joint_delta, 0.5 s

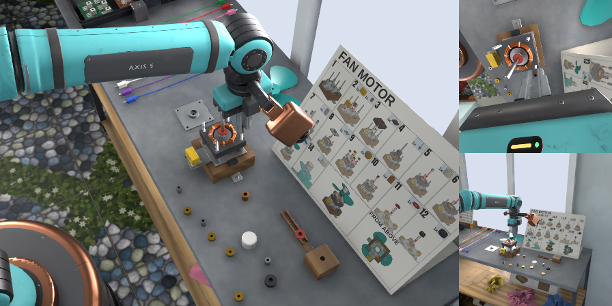R joints -9 7 96 0 77 83, 714 100 141, 0 0 -100, 96 28 0, 10. Camera 542 -517 926, 13 57 -81, 97 -23 0

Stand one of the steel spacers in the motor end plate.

R500504523500473500490
